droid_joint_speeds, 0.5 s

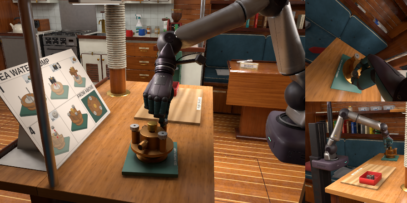R joints -12 27 14 85 32 56 -80, 495 298 112, -1 -1 -100, 3 100 -1, 9, tips 14 30 124, 16 63 125, 6 44 70, -10 40 62, -21 40 56. Torso joints 579. Base. Camera 342 964 432, 25 -90 -36, -96 -27 1

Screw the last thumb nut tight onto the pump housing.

[-0.85, -0.26, -0.70, 0.35, -0.84, -0.70, 2.13, 0.99, 0.000, 0.000, 0.000, 0.000, 0.000, 0.000, 0.000, 0.000, -0.007, 0.000, 0.002, -0.006, -0.001, 0.002, -0.007, 0.000, 0.000, 0.000, 0.000]
